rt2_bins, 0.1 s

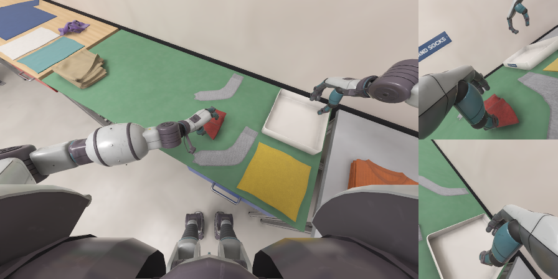R 535 -480 1027, 1 0 -100, 100 1 1, 55, tips 21 20 153, 30 96 155, 6 96 154. L 510 0 900, 34 -30 -89, -68 58 -45, 74, tips 21 -11 153, 30 -105 155, 6 -105 155. Base. Head 0 63. Camera 110 0 1515, 45 0 -89, 0 -100 0

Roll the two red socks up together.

0 128 128 128 128 128 128 135 128 128 128 128 128 128 128 128 128 127 128 124 123 123 128 96 128 128 128 128 128 128 128 128 128 128 128 128 128 128
